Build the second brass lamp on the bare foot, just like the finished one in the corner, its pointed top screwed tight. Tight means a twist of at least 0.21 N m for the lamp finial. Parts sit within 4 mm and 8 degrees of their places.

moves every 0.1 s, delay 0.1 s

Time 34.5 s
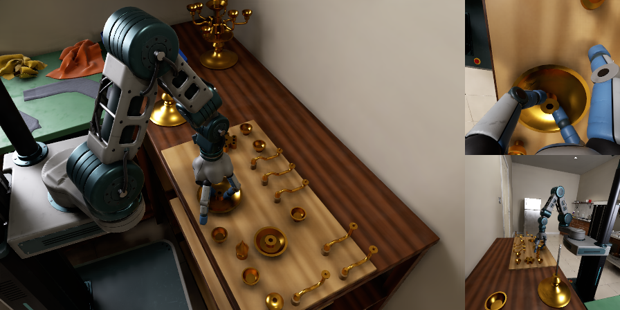C547 R485706408500600500596500473019t500496656i598500655m500534657r402500656e461576386

hold
R500494500
R500487500
R498478502500499500500
R496469507
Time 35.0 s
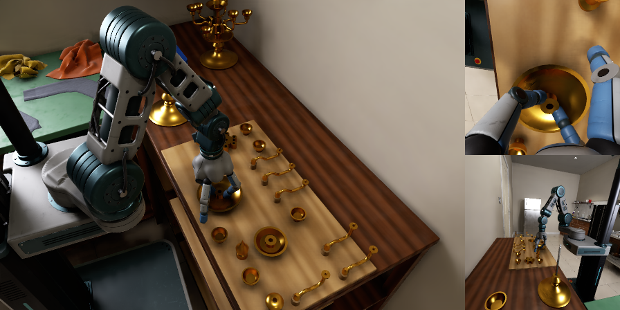C547 R485702408500600500596500473019t500496656i598500656m500534657r402500656e458574383

R492461517500498500500
R488458526500497500500
R484460535500496500500
R481464540500496500500
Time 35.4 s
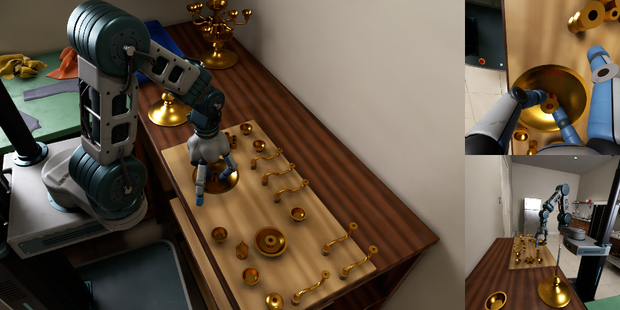C547 R481687416500600500597500476019t500497656i598500656m500534657r402500656e448569377

R479468544500496500500
R478471546499496500500
R478472546499496500500
R478473546500497500500t500513492m500476490
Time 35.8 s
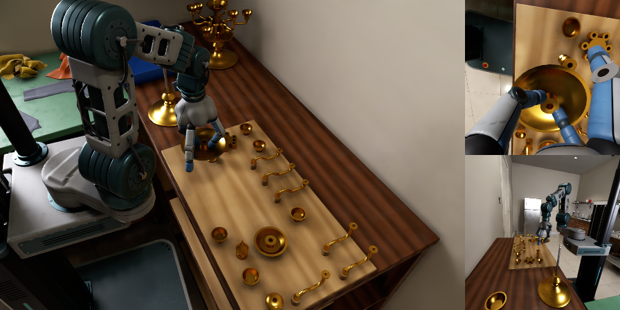C547 R472673435500600499598500482019t500497656i598500656m500534657r402500656e446568382

R478473546501497500500
R478473546501496500500
R478473546500496500500
R478473546500496500500
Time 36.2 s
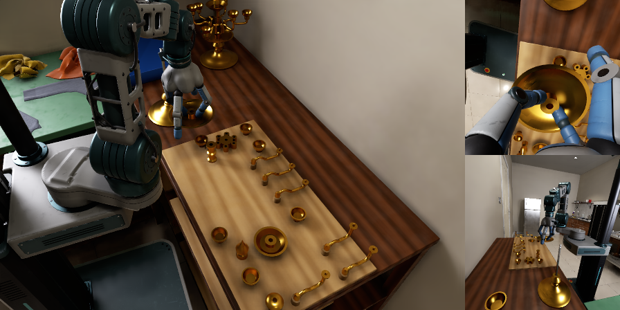C547 R463662454500600500599500487019t500496656i598500656m500534657r402500656e447568392

R478473546500496500500
R478473546500497500500
R478473546500497500500e499508535
R478473546500496500500
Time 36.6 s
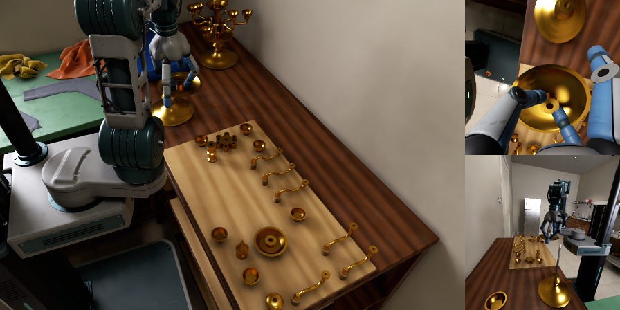C547 R454651474500600499600500492019t500496656i598500656m500534657r402500656e447570406

R478474545501496500500
R478474547501496500500
R478476546501497500500
R478479544501497500500
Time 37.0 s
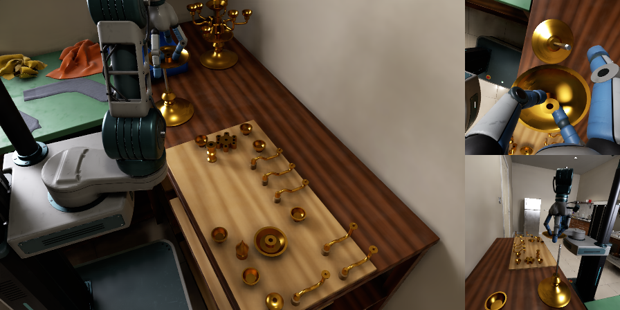C547 R445640494500600499600500497019t500496656i598500656m500534657r402500656e445574424

R481488538
R485498530500498500500
R492505517
R497508505
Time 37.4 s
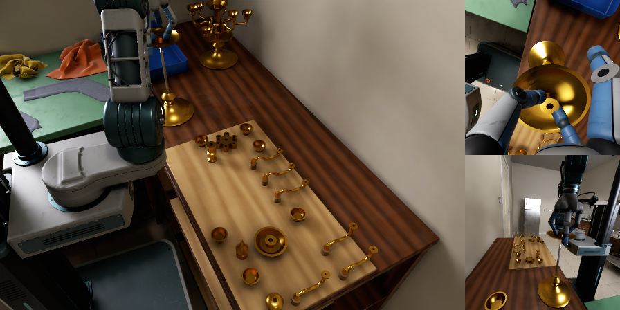C547 R437637509500600499600500500019t500496656i598500656m500534657r402500656e442577438

R500505500
hold
hold
hold
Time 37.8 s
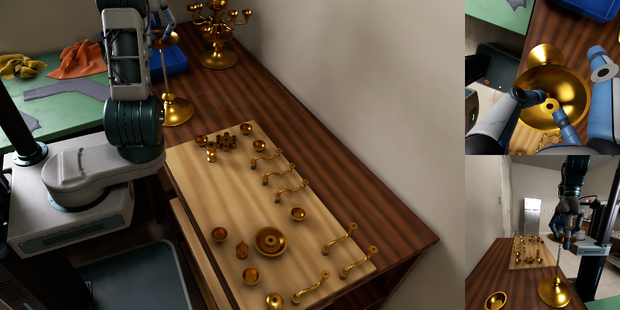C547 R437639509500600499600500500019t500496656i598500656m500534657r402500656e442577438

hold
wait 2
R500499499
hold
hold
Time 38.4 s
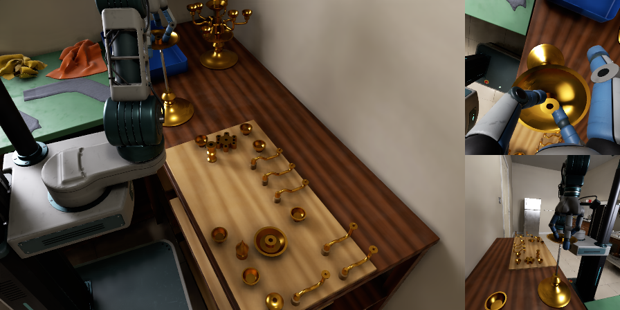C547 R437639509500600499600500500019t500496656i598500656m500534657r402500656e442577437

hold
R500500500
R500502500501500499500
R500503500
R500503499
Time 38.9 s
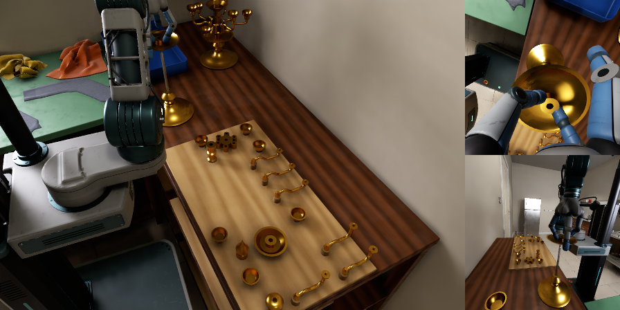C547 R437640509500600500600500501019t500496656i598500656m500534657r402500656e441577437

R500504499
R500504500
R500504500
R500504500
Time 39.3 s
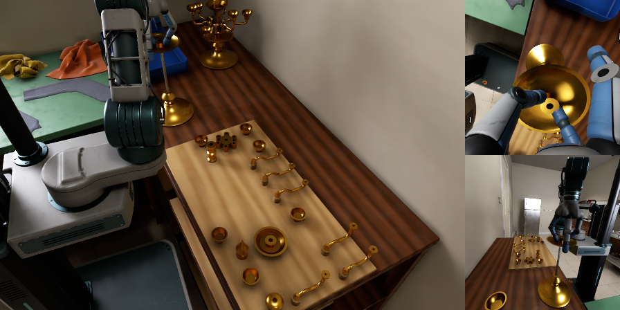C547 R437643509500600500600500500019t500496656i598500656m500534657r402500656e441578437

R500504499
R499503499
R499503500
R500503500
